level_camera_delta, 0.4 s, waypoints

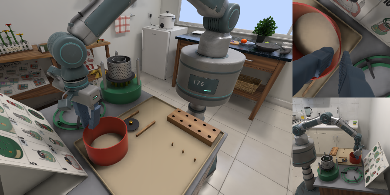R -192 359 368, 0 100 0, -91 0 42, 16. Base. Camera 454, 1 56 83, 100 -2 0

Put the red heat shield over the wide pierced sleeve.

R502516499500500500500 B500500500
